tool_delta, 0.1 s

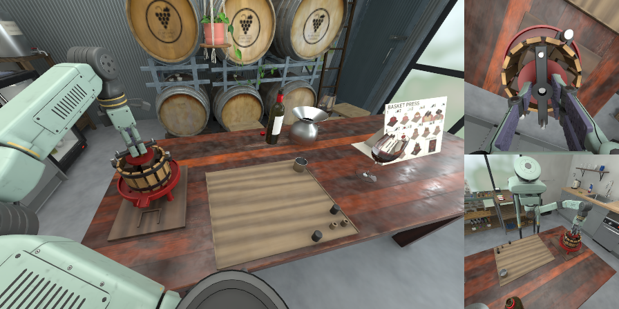R -322 317 415, 0 100 0, 63 0 -78, 30. Base. Head 0 40. Camera 553, 0 64 77, 100 0 0

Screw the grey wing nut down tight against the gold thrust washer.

R501501500500500520491 B500500500
